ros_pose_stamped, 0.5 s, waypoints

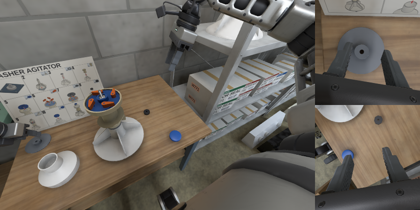R 460 -265 319, 10 31 -95, 95 -32 0, 48. L 598 341 64, 40 -10 -91, -23 -97 1, 48. Base. Camera 112 -36 517, 63 -32 -71, -45 -89 0
right_pose: {position: {x: 0.4602, y: -0.2649, z: 0.3188}, orientation: {x: -0.802, y: -0.574, z: -0.133, w: 0.097}}
right_gripper: {position: 0.0481}
left_pose: {position: {x: 0.5978, y: 0.3409, z: 0.0638}, orientation: {x: 0.971, y: -0.111, z: 0.211, w: 0.027}}
left_gripper: {position: 0.0481}
base: {forward: 0.0000, left: 0.0000, turn_left: 0.000}

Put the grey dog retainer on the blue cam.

right_pose: {position: {x: 0.4602, y: -0.2651, z: 0.3189}, orientation: {x: -0.802, y: -0.574, z: -0.135, w: 0.098}}
left_pose: {position: {x: 0.6006, y: 0.3474, z: 0.0495}, orientation: {x: 0.972, y: -0.101, z: 0.213, w: 0.022}}
base: {forward: -0.0001, left: -0.0001, turn_left: 0.000}
